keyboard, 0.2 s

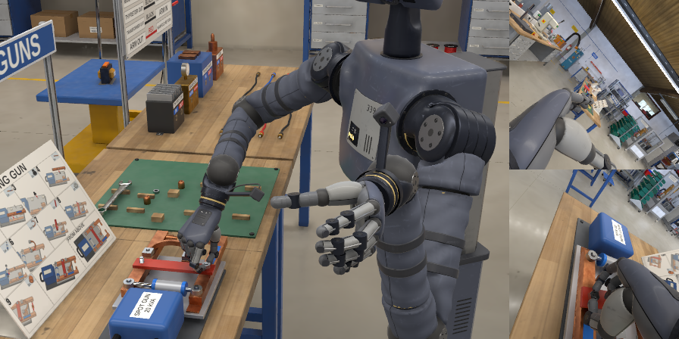R -115 817 1287, 0 100 0, -52 0 -86, 5, tips 17 32 106, 19 60 108, 7 45 62, -10 43 56, -22 42 51. L 52 371 690, -92 -4 -40, -40 11 91, 96, tips 15 12 123, 21 -106 124, 4 -106 125, -13 -107 122, -28 -104 102. Base. Camera 872, 0 41 91, 100 1 0

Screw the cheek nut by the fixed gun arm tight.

R> e21 x5
